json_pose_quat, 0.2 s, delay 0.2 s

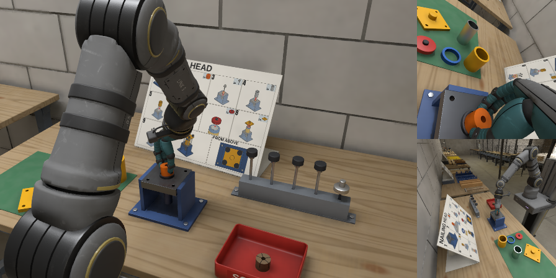R 493 115 124, -6 -8 -100, 61 78 -10, 21, tips 12 22 104, 20 56 105, 6 55 105. Base. Camera -177 -264 605, 82 33 -47, 38 -92 0
{"arm": {"position": [0.493, 0.115, 0.124], "rotation": [0.017, -0.325, -0.944, 0.047], "gripper": 0.021, "thumb": [0.012, 0.022, 0.104], "index": [0.020, 0.056, 0.105], "middle": [0.006, 0.055, 0.105]}, "base": [0.000, 0.000, 0.000]}

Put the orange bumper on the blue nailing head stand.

{"arm": {"position": [0.493, 0.115, 0.119], "rotation": [0.000, -0.325, -0.946, -0.001], "gripper": 0.006, "thumb": [0.014, 0.037, 0.100], "index": [0.019, 0.048, 0.103], "middle": [0.005, 0.048, 0.102]}}
